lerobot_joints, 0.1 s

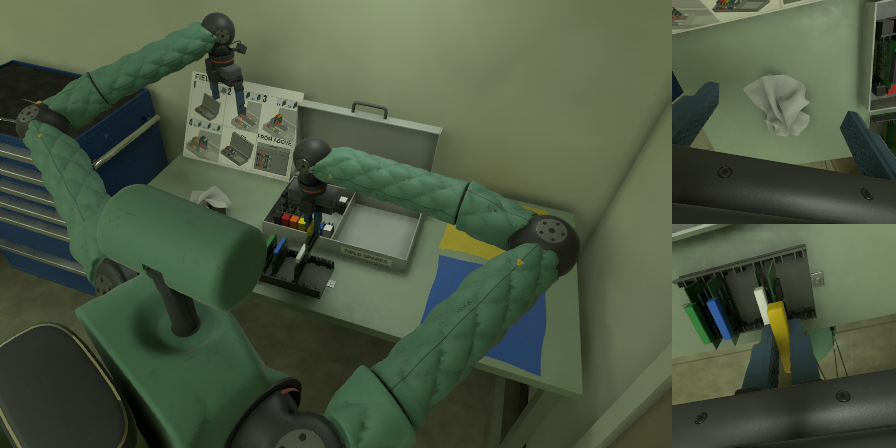R joints 105 12 -87 117 -75 89 -98, 498 182 1041, 0 0 -100, 41 -91 0, 11. L joints 158 80 -136 102 104 -108 20, 605 650 1161, 0 0 -100, 0 -100 0, 110. Torso joints 565. Base. Camera -92 -423 1835, 55 49 -68, 69 -72 3
{"right_j1.pos": 104.9, "right_j2.pos": 11.5, "right_j3.pos": -86.9, "right_j4.pos": 116.9, "right_j5.pos": -74.7, "right_j6.pos": 88.6, "right_j7.pos": -98.4, "right_grip.pos": 10, "left_j1.pos": 157.6, "left_j2.pos": 80.2, "left_j3.pos": -136.4, "left_j4.pos": 102.3, "left_j5.pos": 103.5, "left_j6.pos": -107.9, "left_j7.pos": 19.9, "left_grip.pos": 100, "t1.pos": 565.1, "forward.pos": 0.0, "left.pos": 0.0, "turn_left.pos": 0.0}

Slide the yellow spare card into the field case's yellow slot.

{"right_j1.pos": 104.9, "right_j2.pos": 9.2, "right_j3.pos": -86.8, "right_j4.pos": 111.9, "right_j5.pos": -74.8, "right_j6.pos": 89.5, "right_j7.pos": -100.9, "right_grip.pos": 0, "left_j1.pos": 157.6, "left_j2.pos": 80.2, "left_j3.pos": -136.4, "left_j4.pos": 102.3, "left_j5.pos": 103.5, "left_j6.pos": -107.9, "left_j7.pos": 19.9, "left_grip.pos": 100, "t1.pos": 565.0, "forward.pos": 0.0, "left.pos": 0.0, "turn_left.pos": 0.0}
